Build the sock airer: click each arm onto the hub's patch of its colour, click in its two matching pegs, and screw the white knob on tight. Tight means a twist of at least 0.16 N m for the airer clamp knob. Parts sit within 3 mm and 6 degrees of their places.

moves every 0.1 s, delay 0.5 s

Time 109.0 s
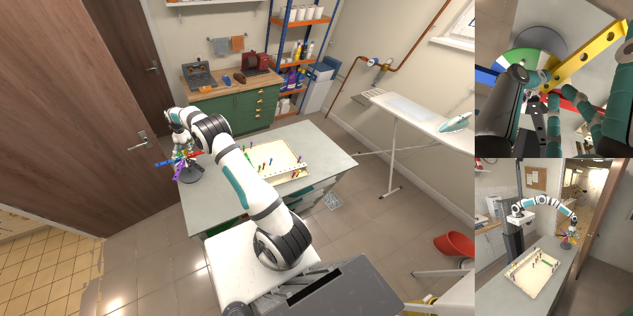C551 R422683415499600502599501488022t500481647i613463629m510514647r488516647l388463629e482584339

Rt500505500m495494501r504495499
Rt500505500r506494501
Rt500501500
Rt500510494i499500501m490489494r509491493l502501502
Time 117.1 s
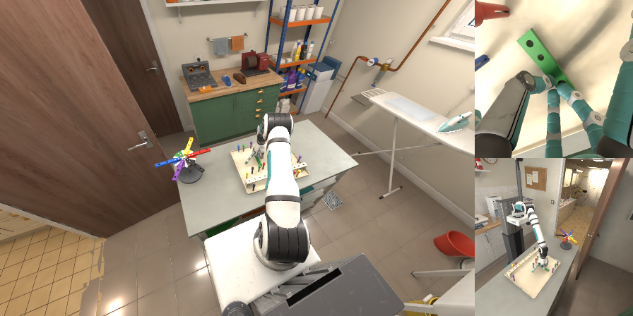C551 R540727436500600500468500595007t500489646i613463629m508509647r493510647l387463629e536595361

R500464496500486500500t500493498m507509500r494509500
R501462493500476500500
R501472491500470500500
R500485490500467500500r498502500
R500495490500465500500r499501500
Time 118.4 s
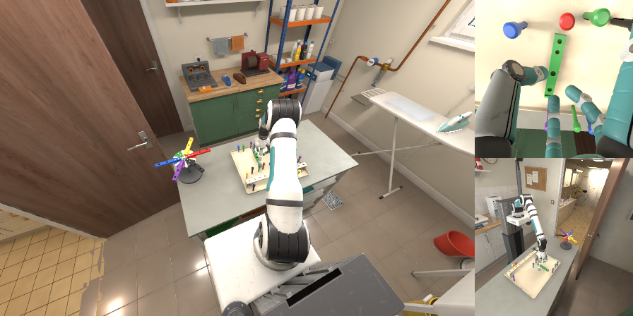C551 R540710429500600500408499538034t500475647i613463629m515520647r485520647l387463629e536578354

R501519497500491500500
R501510499
R500502499
hold
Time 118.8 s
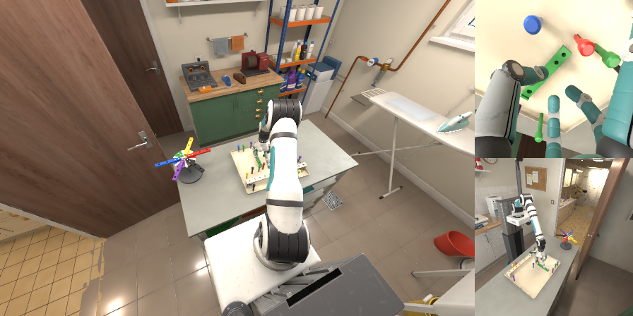C551 R541714426500600500401500488034t500475647i613463629m515520647r485520647l387463629e536578354

hold
R501508497
R502516496t500502500m499498500r501498500
R501518496t500506500m497496500r503495500
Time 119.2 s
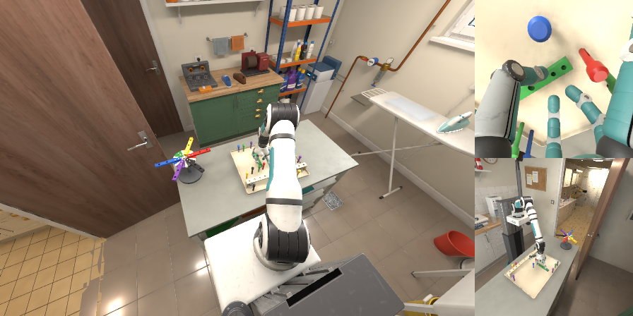C551 R541722424500600500405500470034t500475647i613463629m515520647r485520647l387463629e537583356

R500514498t500509500m495493500r505493500
R500508499t500506500m496496500r504495500
Rt500506500m496495500r504495500
Rt500507496i499501501m496494496r504494496l501500501
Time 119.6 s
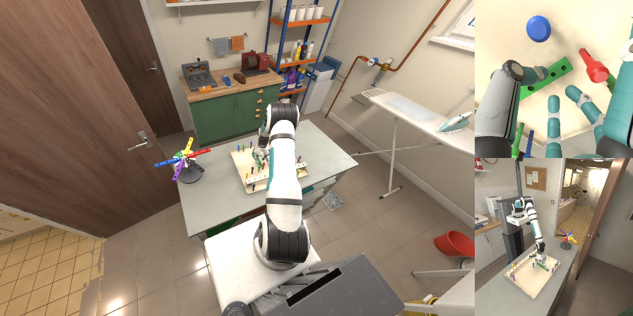C551 R541723424500600500404500470034t500475647i613463629m515520647r485520647l387463629e537584357

Rt500520487i495502505m490485489r510485489l504502504
Rt500530477i494502505m485478481r516477480l506502505
R500498499t500527480i494502505m487480484r514479484l506502505
R500488499t500530477i494502505m486477482r514476481l506502505
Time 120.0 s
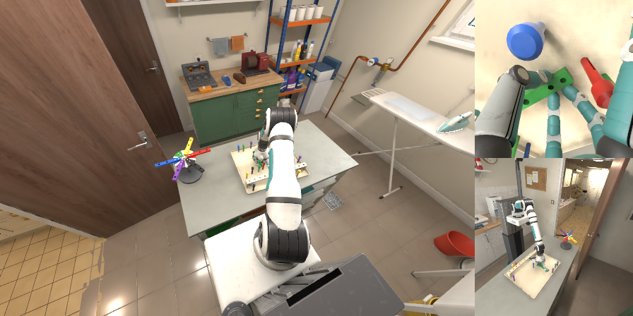C551 R541730423500600500404500471022t500481647i613463629m511516647r489515647l387463629e537588358

R498476499t500531475i494502505m486475480r515475479l506502505
R489461498500499500500i494502505r515474479l506502504
R478451497500497500500t500531475i494502504l506502504
R464449496500495500500i494502504m486474480r514473479l506502504
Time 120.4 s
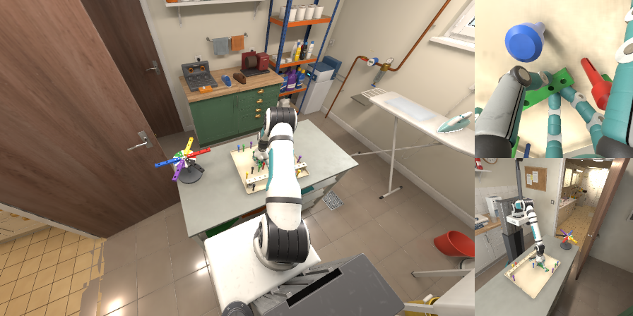C551 R541730423500600500404500471017t500484646i609465633m509514646r492514646l392465633e537588359

R454453494500494500500l507502504
R447458494499493500500i495502503l507502504
R444463494499492500500i496501502r513473479l506502503
R442468493500492501500m487474480l506502503
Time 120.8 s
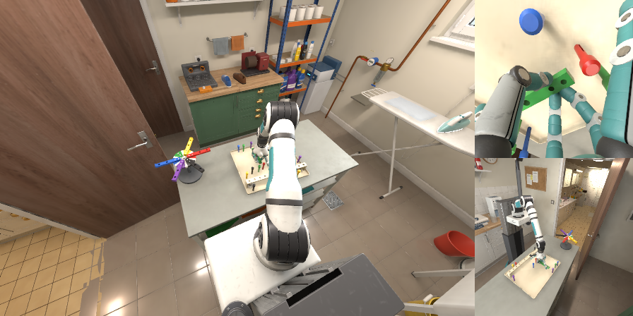C551 R538718423500600500405500469017t500484645i602467638m508514646r492514646l399467638e535581355

R441471493500492501500i497501501
R439474493500492501500i497501501
R437478493500491500500i496501502
R436481493500491500500
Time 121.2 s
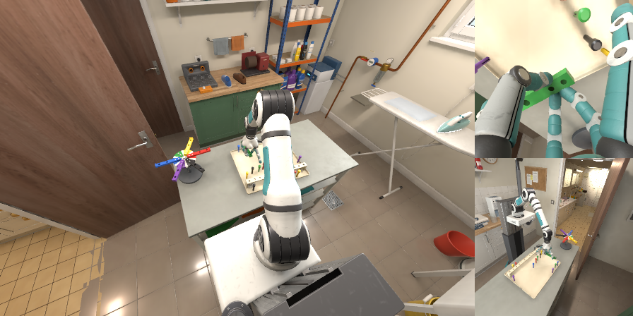C551 R517698421501600500408501460017t500484645i596469642m508514646r492514646l406469643e526567347

R436485493500491501500
R436487493500491501500m488473480r512472479
R436489493499491501500
R435491493500491501500
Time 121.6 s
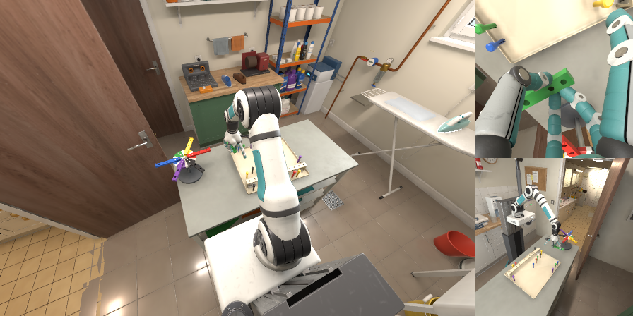C551 R491686419500600501414500449017t500484645i592470644m508514646r492514646l411471645e515562341

R435494493500491501500
R435495492500491500500
R436496492500491501500
R439497493500492501500
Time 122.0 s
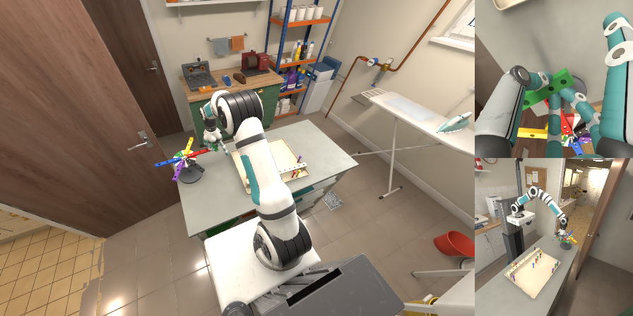C551 R462680416500600500422501438017t500484645i590471645m508514646r491514646l411471645e503563338

R445498494500492501500m489473480r512472479
R459499495500494501500
R474499497500496501500
R489499498
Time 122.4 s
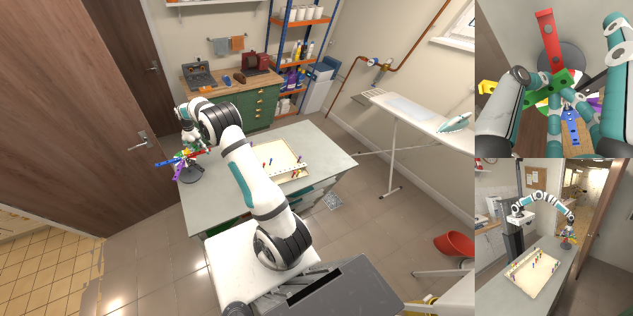C551 R433678413501600500431501428017t500484645i590471645m508514645r491514646l411471645e489572337

hold
hold
Rm490473481r511472479
hold
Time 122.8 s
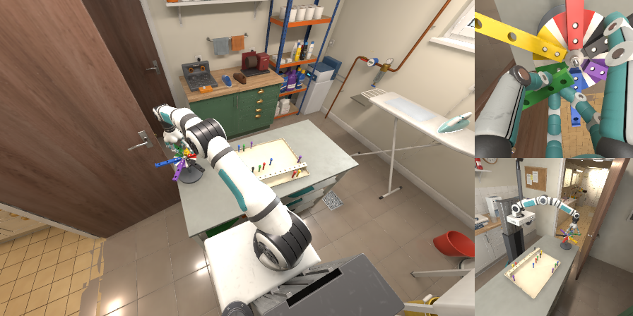C551 R411678411501600500439500421017t500484645i590471645m509514645r491514646l411471645e478586337

hold
hold
R503498500
hold
hold
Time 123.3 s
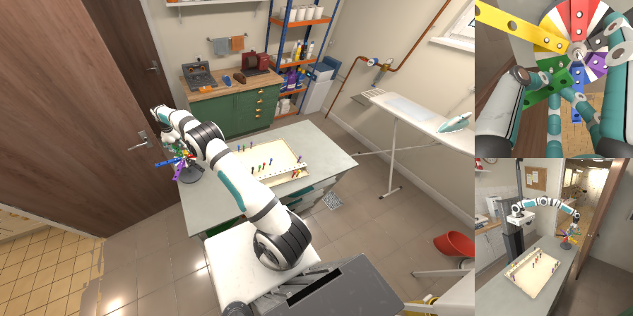C551 R409678411500600500440500420017t500483646i590471645m509514646r491514646l411471645e476589338

Rm491473481r510472479
hold
R502503499501500501500
R502510499502500502500
R502514499
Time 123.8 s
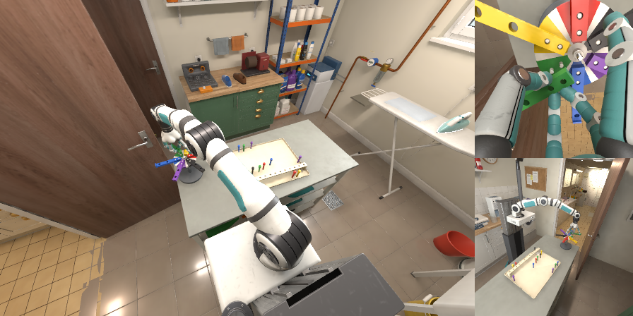C551 R410678411500600500440500420017t500483646i590471645m509514646r491514646l411471645e476589338

R502515499t500532475r509472480
R502513499500500501500
R502509499
R502505499
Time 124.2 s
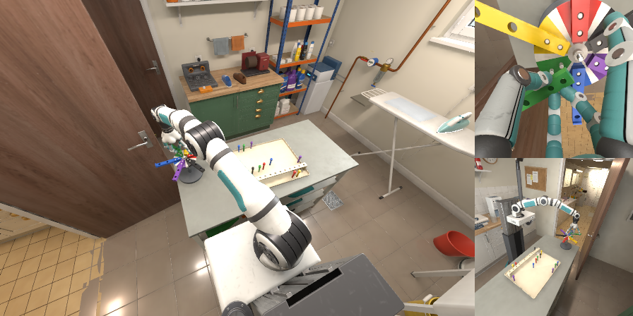C551 R410679411499600500440500420017t500483646i590471645m509513645r491513645l411471645e477588338

hold
hold
Rm492473482r508472480
hold
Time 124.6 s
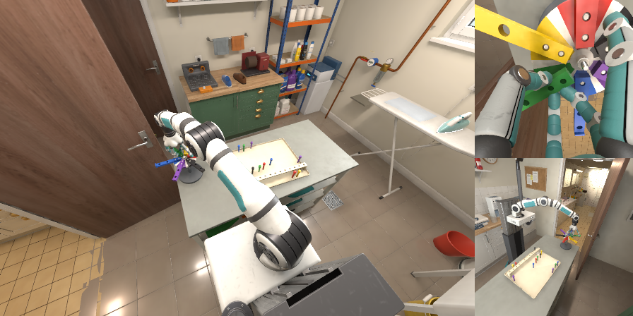C551 R410685411498600501440500420017t500483646i590471645m509513645r491513645l411471645e477590338

R502502499
R502507499
R502511499
R502512499
R503514499
Rm483477480r517476480
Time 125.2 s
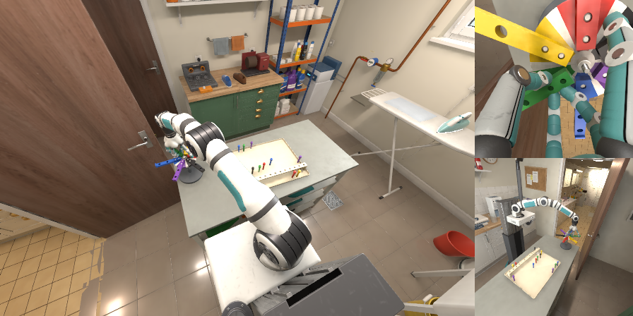C551 R410687411498600501440500420017t500483646i590471645m509513645r491513645l411471645e476590338

hold
R503513498
hold
R502513498
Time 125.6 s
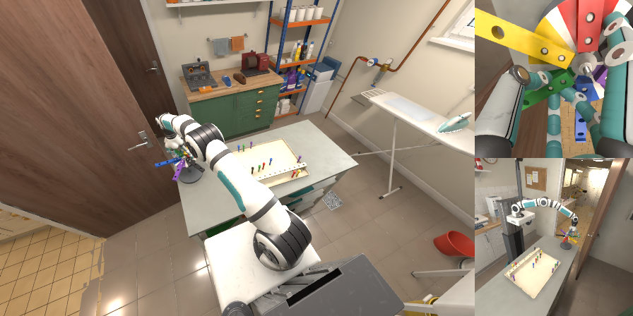C551 R409689411497600502440500420016t500483645i590471645m509513645r491513645l411471645e475591339

R502515498
R502516498
hold
hold
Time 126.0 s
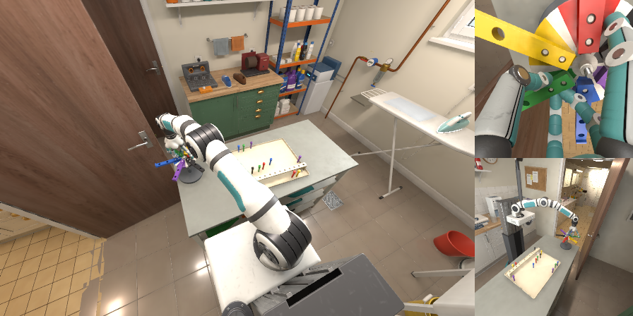C551 R409689412497600502440500420015t500484645i590471645m507514644r493514645l411471645e475592339

R502511498
R502507498
R502503499
R502500499t500524484i499500500m489481487r511480486
R502499499t500509495i500501500m496493496r504493496
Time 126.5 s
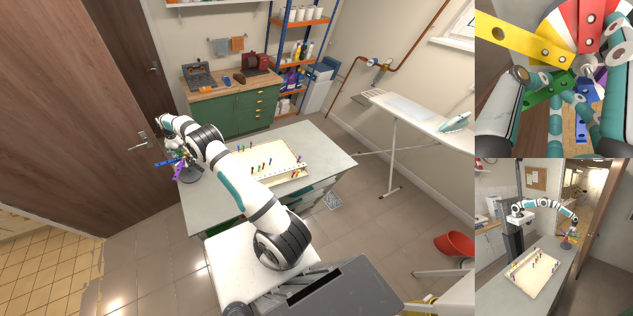C551 R409689412498600502439500420015t500484644i590471645m507514644r494514645l411471645e475593340

Rt500499500i501500500m500500499r500499500
Ri501500500m500500499r500500499
Rt500500499m500500499r500500499
Rt500500499r500500499
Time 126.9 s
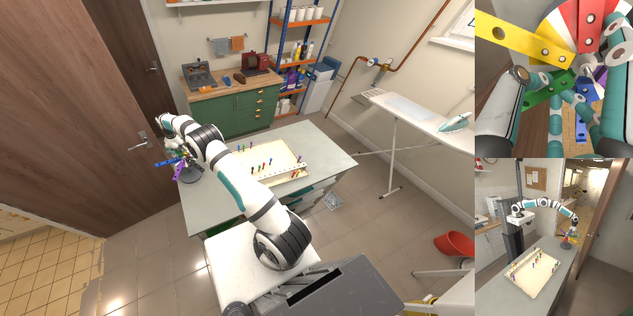C551 R409688411498600501440500420016t500484644i590471645m507514645r494514645l411471645e475592339

Rt500498500m501502500r499502500
Rt500493500i507497496m505505500r495506500l492497496
Rt500491501i512496492m508506501r492506500l487496492
Rt500493502i516494489m508506502r494504501l487496492
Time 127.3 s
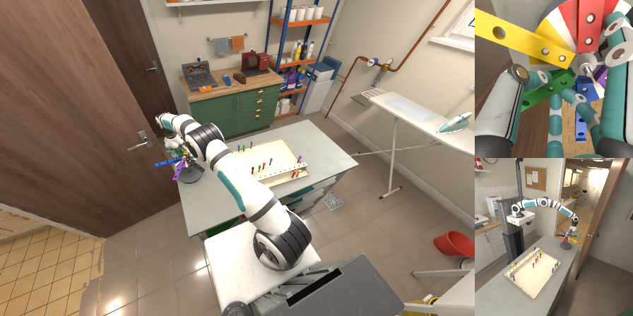C551 R410688411498600501440500420020t500482645i591471645m508516645r492516646l411471645e476591339

Rt500498501i515495489m509506503l487496491
R502498499t500500501i511496491m509506504l490497493
Ri507498494m510506504l492497494
R502499498m510506504l494498495
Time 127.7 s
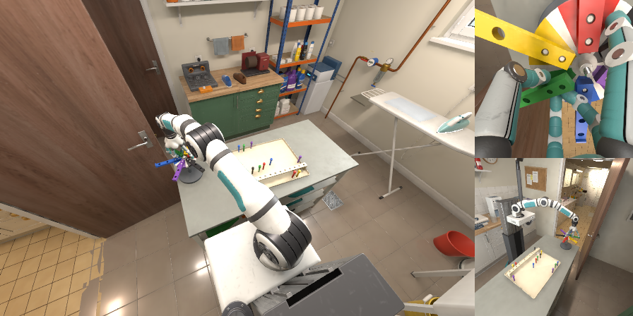C551 R410688411498600501440500420026t500478645i593470644m509518644r490519645l407470644e476591338

R502499498m510506504
Rm510506504
R502499498m510506504
Rm510506503l499500499
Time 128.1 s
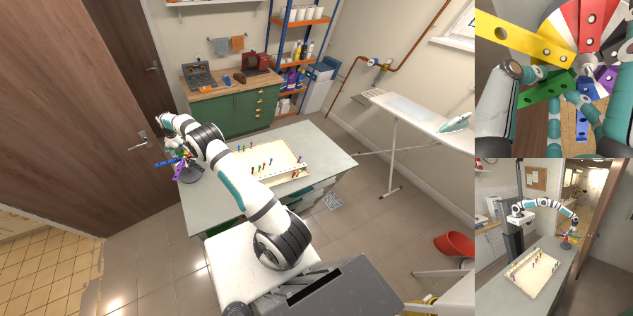C551 R410688411497600501440499420035t500473646i610464632m512520645r485522646l392465634e476591338

R502500497m510506503
Rm510507503
hold
R502499497m511507504
R502495497
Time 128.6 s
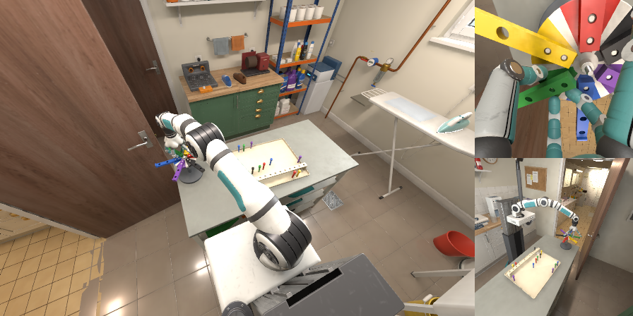C551 R410687411497600501439499420036t500473647i612464630m514521646r485522646l388464630e476591338

R502491498m511507504
R502489498m509507503
R502488498t500502500m501501501r500499500
R502492498t500505500m492494498r502496500
R502497499m490492497
R502499499500500499500t500505500m492492498r502496500
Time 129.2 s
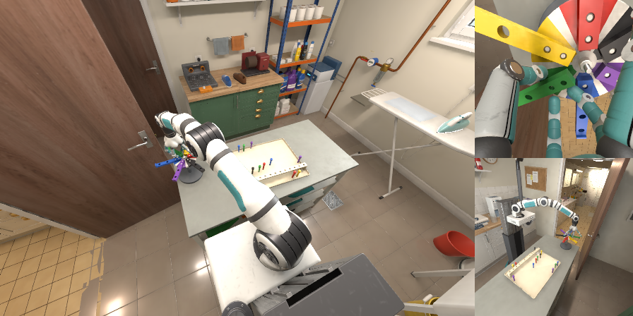C551 R410686411497600501439500420038t500473647i612464630m517521647r485522646l387464629e476590338

R503499499t500505500m494494499r503496500
Rt500505500m496495499r503496500
R503499499t500505500m496495499r503496500
R503499499499500499500t500505500m496496500r503496500
